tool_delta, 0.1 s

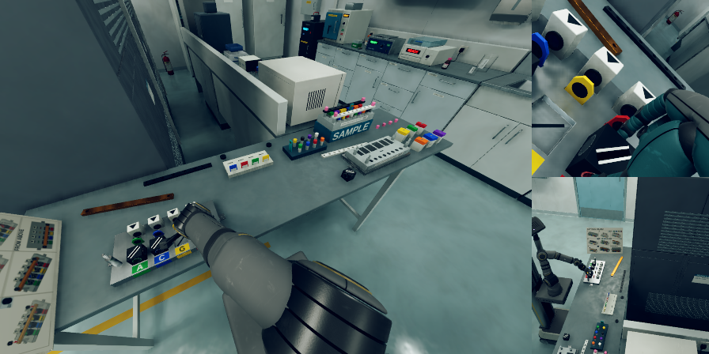R -227 532 286, -6 100 -3, -44 0 90, 23, tips 13 15 104, 13 62 105, 6 38 53. Base. Camera 584, 0 72 70, 100 0 0

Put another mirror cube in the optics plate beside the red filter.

R500500500500500500504t500497500i500503500m500500500 B500500500
